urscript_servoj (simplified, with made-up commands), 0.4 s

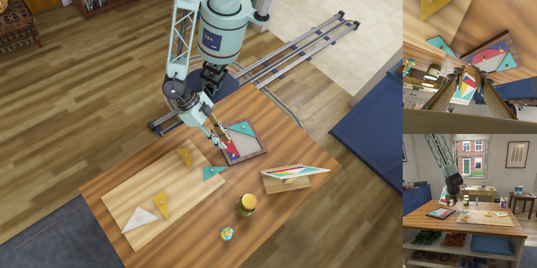R joints -13 51 107 -106 -47 30, 731 400 112, -8 70 -71, -99 -12 0, 32. Torso joints 172. Base. Camera 1285 527 1099, -46 -20 -86, -52 85 9
servoj([-0.2205, 0.8891, 1.8737, -1.8433, -0.8166, 0.5317])
rq_move(209)
set_torso([0.172])
set_base([0.000, 0.000, 0.0000])

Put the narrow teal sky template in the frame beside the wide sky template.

servoj([-0.2056, 1.0173, 1.4733, -2.2532, -1.0741, 0.7402])
set_base([0.000, 0.000, -0.0002])
